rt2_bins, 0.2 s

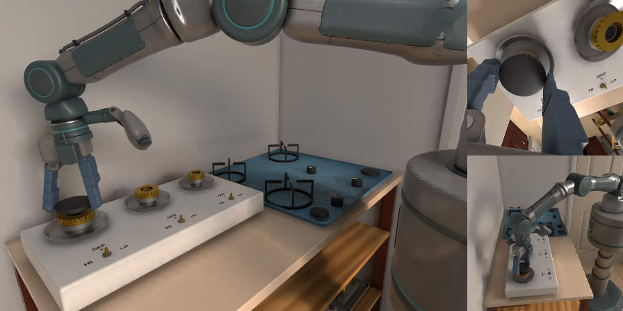R 543 537 123, -5 -10 -99, -46 -88 11, 73. Base. Camera -102 596 387, 81 -51 -28, -54 -84 -3

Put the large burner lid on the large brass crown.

0 128 128 120 128 128 128 57 128 128 128
